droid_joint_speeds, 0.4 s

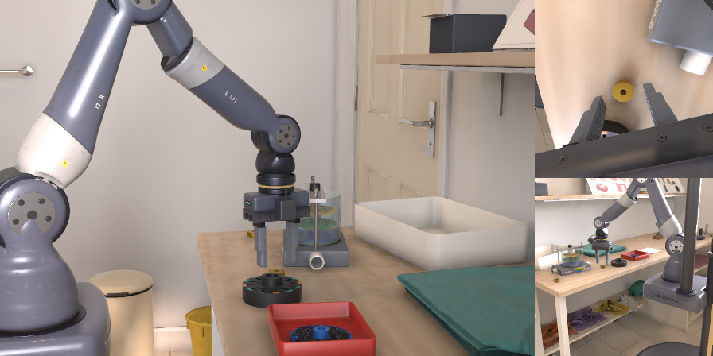R joints -15 34 94 0 52 -90, 476 108 39, 1 0 -100, 97 25 1, 50. Torso joints 419. Camera 162 -1097 391, 24 96 -16, 97 -24 0

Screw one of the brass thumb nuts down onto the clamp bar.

[0.00, 0.10, 0.03, 0.00, -0.14, 0.00, 0.60, 0.000]
